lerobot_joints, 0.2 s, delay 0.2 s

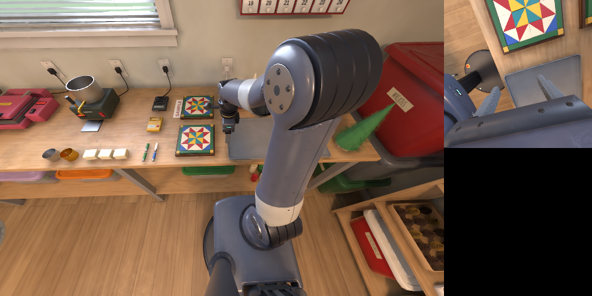R joints -16 23 98 1 58 106, 435 108 153, 1 1 -100, 100 -1 1, 80. Torso joints 535. Base. Camera 10 150 687, 54 -3 -84, -5 -100 0
{"j1.pos": -15.6, "j2.pos": 23.1, "j3.pos": 98.2, "j4.pos": 0.7, "j5.pos": 58.0, "j6.pos": 106.1, "grip.pos": 73, "t1.pos": 535.0, "forward.pos": 0.0, "left.pos": 0.0, "turn_left.pos": 0.0}

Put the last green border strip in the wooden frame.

{"j1.pos": -11.0, "j2.pos": 22.1, "j3.pos": 98.8, "j4.pos": 0.2, "j5.pos": 58.6, "j6.pos": 101.7, "grip.pos": 73, "t1.pos": 535.0, "forward.pos": 0.0, "left.pos": 0.0, "turn_left.pos": 0.0}
